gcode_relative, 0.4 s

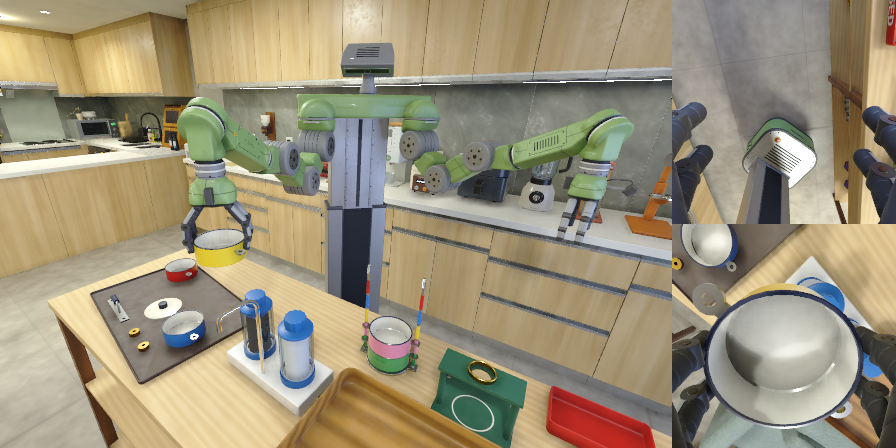R 579 -467 349, -1 0 -100, -1 100 0, 98, tips 18 -57 147, 18 56 147, -18 56 147, -18 -57 147. L 599 426 335, 0 0 -100, 60 -80 0, 115, tips 19 66 147, 18 -65 147, -18 -65 147, -18 65 147. Base. Camera 1241 -318 642, -92 15 -37, 16 99 1

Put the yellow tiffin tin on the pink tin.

T1 G91 G1 X55.8 Y99.8 Z12.8 A0.2 B0.1 C2.2 S82.9
T2 G91 G1 X0.3 Y0.7 Z-0.1
